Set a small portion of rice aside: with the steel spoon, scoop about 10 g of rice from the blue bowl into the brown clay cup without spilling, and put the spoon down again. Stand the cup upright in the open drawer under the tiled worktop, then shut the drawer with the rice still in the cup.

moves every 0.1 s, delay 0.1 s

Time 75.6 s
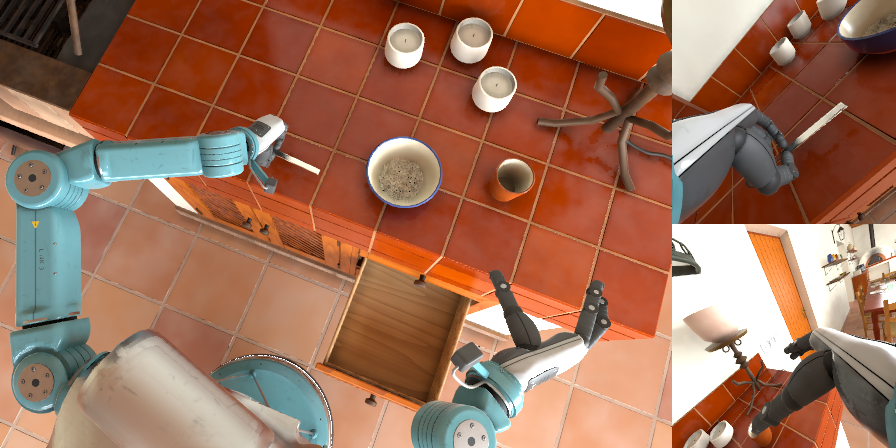C575 R562654271519540590598491483096t515488623i521606624m504606625e554658168 L467735351500600500449500414002t518466606i519443608m506455563e381689319

L504500494500519500500
L504501494499518500500
L505500494499518500500
L504499494500519500500
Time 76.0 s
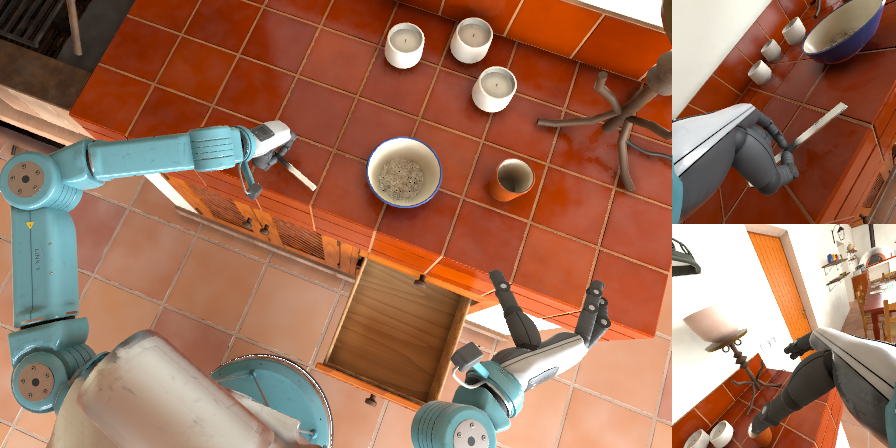C575 R562654271519540590598491483096t515488623i521606624m504606625e554658168 L469735348500600500427500431002t518466606i519443608m506455563e379690319

L504500494500519500500
L504500495500519499500
L505500495500519500500
L504500494500519500500
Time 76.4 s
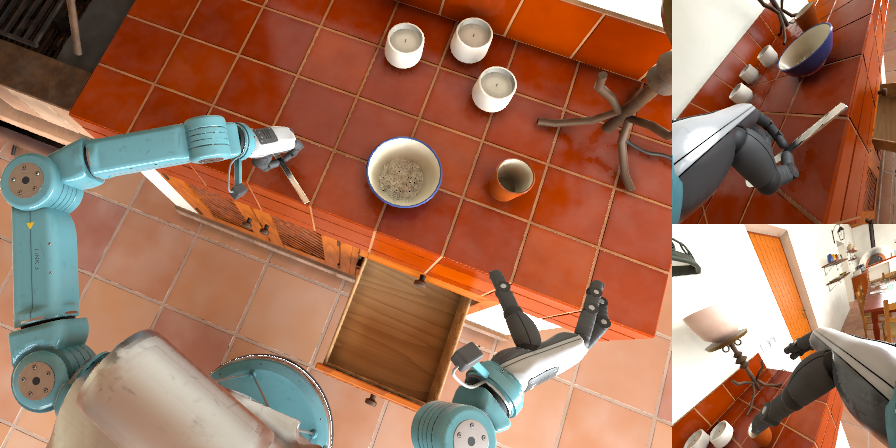C575 R562654271519540590598491483096t515488623i521606624m504606625e554658168 L470735346500600500413500451002t518466606i519443608m506455563e378692320

L505500493500519500500e503502501
L504500494500519500500
L505499495500519500500
L505500494500519500500
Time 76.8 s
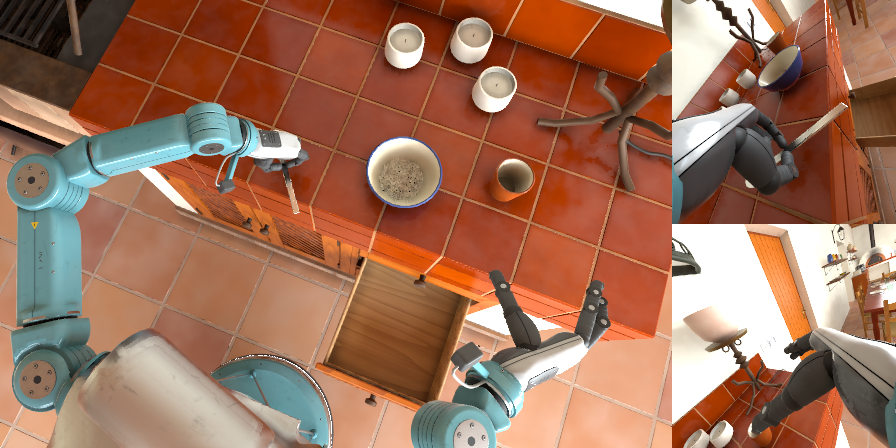C575 R562654271519540590598491483096t515488623i521606624m504606625e554658168 L472735344500600500402500478002t518466607i519443608m506455563e379694320

L505500494500519500500
L504500494500519500500
L504500494500519500500
L505500494500519500500
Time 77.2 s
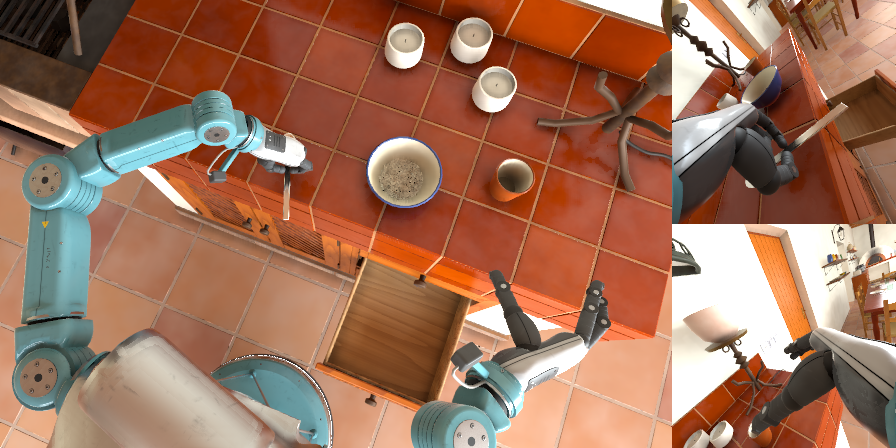C575 R562654271519540590598491483096t515488623i521606624m504606625e553658168 L474735341500600500400500506002t518466607i519443608m506455563e383697321

L505500494500519500500
L504502495500517500500
L503503496500514500500
L502509497500510501500
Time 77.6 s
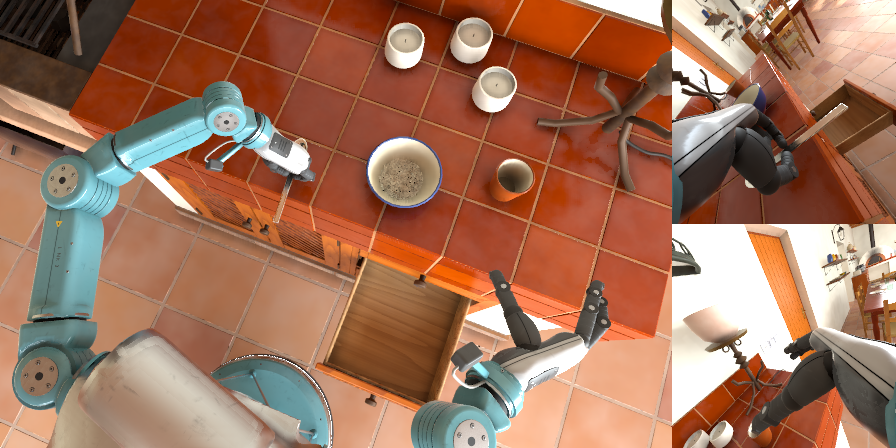C575 R562654271519540590598491483096t515488623i521606624m504606625e553658168 L476735339500600500405500532002t518466607i519443608m506455563e389699321

L502516499e503505499
L501518500500501500500e500505500
L500514500
L500511500
